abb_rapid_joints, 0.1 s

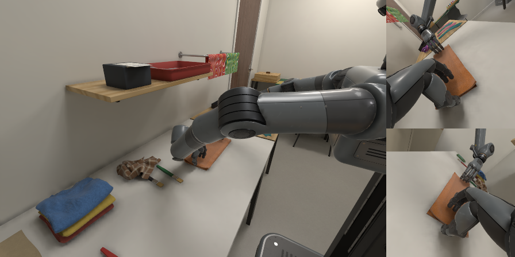R joints 55 56 -79 55 -40 65 76, 587 -228 814, -1 10 -100, -2 100 10, 48, tips 17 14 123, 26 79 124, 6 79 124, -15 79 121. L joints 81 46 -120 69 -3 41 71, 590 78 818, 0 -10 -99, -1 99 -10, 47, tips 17 -15 123, 26 -79 125, 6 -79 124, -15 -79 121. Torso joints 647. Base. Camera 262 688 1317, 46 -77 -43, -85 -52 2
T_ROB_R: MoveAbsJ [55.2,55.9,-78.9,55.1,-39.7,64.9,75.5], vmax, fine, tool0;
T_ROB_R: g_MoveTo 47.9;
T_ROB_R: Set_thumb [17.0,14.3,123.1];
T_ROB_R: Set_index [26.5,78.8,124.3];
T_ROB_R: Set_middle [5.6,78.6,124.3];
T_ROB_R: Set_ring [-15.5,79.3,121.0];
T_ROB_L: MoveAbsJ [81.4,45.9,-119.6,69.2,-2.9,40.9,71.3], vmax, fine, tool0;
T_ROB_L: g_MoveTo 47.4;
T_ROB_L: Set_thumb [17.2,-15.1,123.3];
T_ROB_L: Set_index [26.5,-79.0,124.7];
T_ROB_L: Set_middle [5.6,-78.9,124.3];
T_ROB_L: Set_ring [-15.5,-79.1,121.1];
Set_torso [647.0];
Set_base [0.0,0.0,0.0];

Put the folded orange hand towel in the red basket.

T_ROB_R: MoveAbsJ [54.6,54.6,-79.1,53.2,-39.5,64.8,74.3], vmax, fine, tool0;
T_ROB_R: g_MoveTo 48.0;
T_ROB_R: Set_thumb [17.0,14.0,123.2];
T_ROB_R: Set_index [26.4,79.0,124.3];
T_ROB_R: Set_middle [5.6,78.7,124.3];
T_ROB_R: Set_ring [-15.7,79.1,121.0];
T_ROB_L: MoveAbsJ [80.0,44.8,-119.3,67.7,-2.6,40.8,70.4], vmax, fine, tool0;
T_ROB_L: g_MoveTo 47.2;
T_ROB_L: Set_thumb [17.2,-14.8,123.4];
T_ROB_L: Set_index [26.3,-79.2,124.7];
T_ROB_L: Set_middle [5.6,-78.5,124.3];
T_ROB_L: Set_ring [-15.6,-78.9,121.1];
Set_base [-0.1,0.0,0.0];
